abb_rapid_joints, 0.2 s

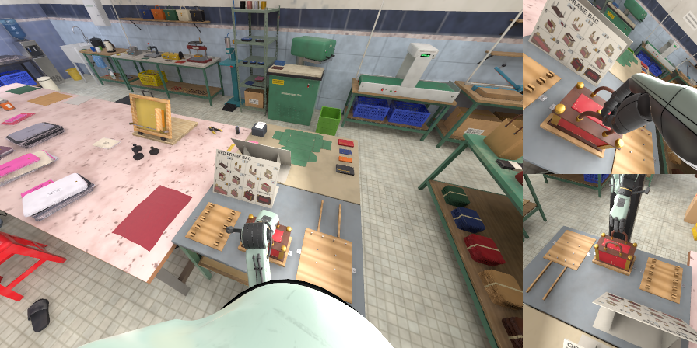R joints -31 -9 140 -17 -97 21, 426 159 231, 1 0 -100, 100 4 1, 0, tips 20 48 148, 30 61 150, 8 61 147, -13 48 77. Torso joints 766. Base. Head 23 46. Camera 104 32 940, 64 27 -72, 39 -92 0
MoveAbsJ [-31.0,-8.6,139.6,-16.9,-96.8,21.5], vmax, fine, tool0;
g_MoveTo 0.0;
Set_thumb [19.5,48.4,147.7];
Set_index [30.5,61.3,149.7];
Set_middle [7.8,61.5,147.2];
Set_ring [-13.2,48.4,76.6];
Set_torso [765.9];
Set_base [0.0,0.0,0.0];
Set_head [23.0,45.8];

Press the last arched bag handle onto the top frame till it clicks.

MoveAbsJ [-31.0,-8.8,139.6,-16.8,-97.0,21.6], vmax, fine, tool0;
g_MoveTo 19.2;
Set_thumb [19.5,35.7,148.8];
Set_index [32.0,75.9,150.7];
Set_middle [7.8,76.4,149.9];
Set_ring [-13.2,48.4,79.1];
Set_base [-0.2,0.0,0.0];
